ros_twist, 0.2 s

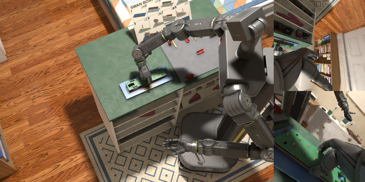R 491 -165 56, -3 -1 -100, -48 88 0, 55, tips 12 6 105, 20 73 106, 5 74 105, -9 35 47, -18 35 43. L 343 345 218, 88 38 28, -45 52 72, 81, tips 13 10 103, 18 -89 104, 3 -90 105, -11 -90 102, -24 -88 86. Base. Camera 423 824 1866, 6 -44 -90, -100 -8 -3

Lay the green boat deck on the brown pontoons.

right_twist: {linear: {x: -0.002, y: -0.002, z: -0.008}, angular: {x: -0.02, y: -0.01, z: 0.00}}
right_gripper: {position: 0.040}
right_thumb: {thumb_x: 0.000, thumb_y: 0.000, thumb_z: 0.000}
right_index: {index_x: 0.000, index_y: 0.000, index_z: 0.000}
right_middle: {middle_x: 0.000, middle_y: 0.000, middle_z: 0.000}
right_ring: {ring_x: 0.000, ring_y: 0.000, ring_z: 0.000}
right_little: {little_x: 0.000, little_y: 0.000, little_z: 0.000}
left_twist: {linear: {x: 0.000, y: 0.000, z: 0.000}, angular: {x: 0.00, y: 0.00, z: 0.00}}
left_gripper: {position: 0.081}
left_thumb: {thumb_x: 0.000, thumb_y: 0.000, thumb_z: 0.000}
left_index: {index_x: 0.000, index_y: 0.000, index_z: 0.000}
left_middle: {middle_x: 0.000, middle_y: 0.000, middle_z: 0.000}
left_ring: {ring_x: 0.000, ring_y: 0.000, ring_z: 0.000}
left_little: {little_x: 0.000, little_y: 0.000, little_z: 0.000}
cmd_vel: {linear: {x: 0.000, y: 0.000}, angular: {z: 0.00}}
